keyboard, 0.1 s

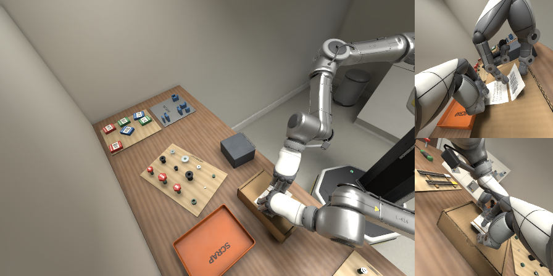R 210 643 304, -10 98 -19, -52 -21 -82, 11, tips 15 31 133, 16 69 135, 7 47 79, -11 43 71. L 147 659 252, -33 92 22, 77 39 -50, 0, tips 23 -48 86, 19 -51 134, 7 -47 81, -11 -44 72. Base. Camera 748, -6 75 65, 100 8 0

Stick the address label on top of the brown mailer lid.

R> d3 r1 w3 q2 z5 thumb 0 2 1 L> r1
